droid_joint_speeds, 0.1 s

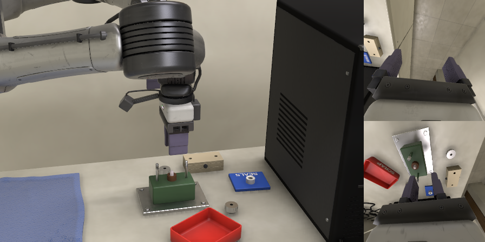R joints 107 33 -121 116 94 -65 79, 449 -130 120, 0 0 -100, 1 100 0, 32. L joints 90 45 -91 118 89 -88 73, 450 175 161, 0 0 -100, 0 100 0, 94. Torso joints 387. Camera 223 -1149 650, 21 89 -42, 97 -22 1

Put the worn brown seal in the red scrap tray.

[-0.04, 0.12, -0.07, 0.12, -0.14, 0.04, 0.03, 0.66, 0.00, 0.00, 0.00, 0.00, 0.00, 0.00, -0.01, 0.00, 0.000]
